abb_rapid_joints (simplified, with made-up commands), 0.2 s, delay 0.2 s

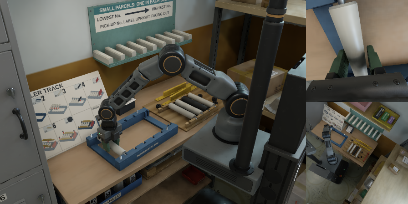R joints -37 51 86 0 43 43, 474 317 45, 0 0 -100, -10 -99 0, 42. Torso joints 484. Base. Camera -284 970 852, 54 -67 -51, -78 -63 1
MoveAbsJ [-37.5,51.4,85.8,-0.2,42.8,43.4], v10, fine, tool0;
g_MoveTo 41.8;
Set_torso [484.1];
Set_base [0.0,0.0,0.0];

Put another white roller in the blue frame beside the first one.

MoveAbsJ [-35.9,43.2,91.0,-0.2,45.8,41.9], v200, fine, tool0;
g_MoveTo 44.8;
